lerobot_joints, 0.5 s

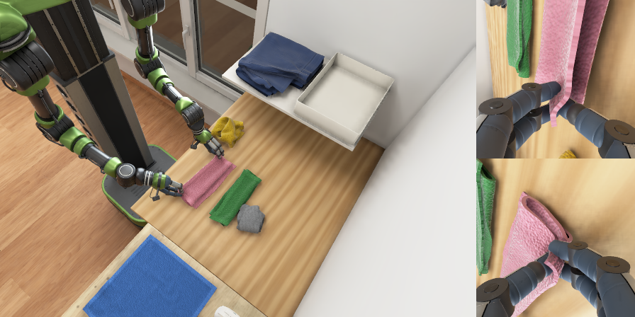R joints -9 -22 104 81 -29 94, 463 -67 38, 49 38 -78, -61 -49 -63, 0, tips 0 -4 145, 12 2 146, -12 4 147. L joints -10 -21 113 -4 -77 14, 467 186 40, 82 5 -56, -56 -3 -83, 0, tips 0 5 144, 12 -4 146, -12 -2 147. Torso joints 672. Base. Camera 961 -372 1241, -30 43 -85, 77 64 5
{"right_j1.pos": -8.6, "right_j2.pos": -21.6, "right_j3.pos": 103.9, "right_j4.pos": 80.7, "right_j5.pos": -29.3, "right_j6.pos": 94.0, "right_grip.pos": 0, "right_thumb_x.pos": 0.0, "right_thumb_y.pos": -4.3, "right_thumb_z.pos": 144.5, "right_index_x.pos": 11.5, "right_index_y.pos": 2.2, "right_index_z.pos": 146.2, "right_middle_x.pos": -11.5, "right_middle_y.pos": 3.8, "right_middle_z.pos": 146.8, "left_j1.pos": -10.2, "left_j2.pos": -20.7, "left_j3.pos": 112.5, "left_j4.pos": -3.9, "left_j5.pos": -76.6, "left_j6.pos": 14.1, "left_grip.pos": 0, "left_thumb_x.pos": 0.0, "left_thumb_y.pos": 4.5, "left_thumb_z.pos": 143.6, "left_index_x.pos": 11.5, "left_index_y.pos": -3.6, "left_index_z.pos": 146.3, "left_middle_x.pos": -11.5, "left_middle_y.pos": -2.4, "left_middle_z.pos": 146.6, "t1.pos": 672.4, "forward.pos": 0.0, "left.pos": 0.0, "turn_left.pos": 0.0}

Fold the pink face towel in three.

{"right_j1.pos": -8.4, "right_j2.pos": -22.0, "right_j3.pos": 103.4, "right_j4.pos": 84.3, "right_j5.pos": -29.3, "right_j6.pos": 90.1, "right_grip.pos": 0, "right_thumb_x.pos": 0.0, "right_thumb_y.pos": 24.9, "right_thumb_z.pos": 124.8, "right_index_x.pos": 11.5, "right_index_y.pos": -20.5, "right_index_z.pos": 132.9, "right_middle_x.pos": -11.5, "right_middle_y.pos": -20.5, "right_middle_z.pos": 132.0, "left_j1.pos": -10.4, "left_j2.pos": -21.1, "left_j3.pos": 112.6, "left_j4.pos": -4.2, "left_j5.pos": -75.9, "left_j6.pos": 14.3, "left_grip.pos": 0, "left_thumb_x.pos": 0.0, "left_thumb_y.pos": -23.0, "left_thumb_z.pos": 125.6, "left_index_x.pos": 11.5, "left_index_y.pos": 20.9, "left_index_z.pos": 131.8, "left_middle_x.pos": -11.5, "left_middle_y.pos": 22.2, "left_middle_z.pos": 131.7, "t1.pos": 672.4, "forward.pos": -0.2, "left.pos": 0.0, "turn_left.pos": 0.0}
